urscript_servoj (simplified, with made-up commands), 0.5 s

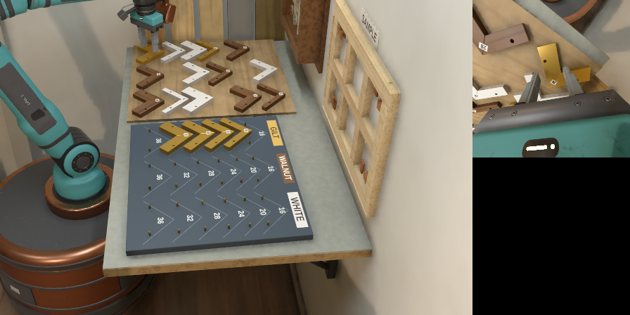R joints -24 -26 124 0 82 -14, 360 135 58, 0 0 -100, -61 79 0, 46. Camera 254 -1600 946, 18 76 -62, 97 -23 0
servoj([-0.4229, -0.4568, 2.1675, -0.0009, 1.4311, -0.2372])
rq_move(149)

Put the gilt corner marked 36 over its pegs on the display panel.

servoj([-0.4273, -0.4544, 2.2172, -0.0005, 1.3797, -0.2242])
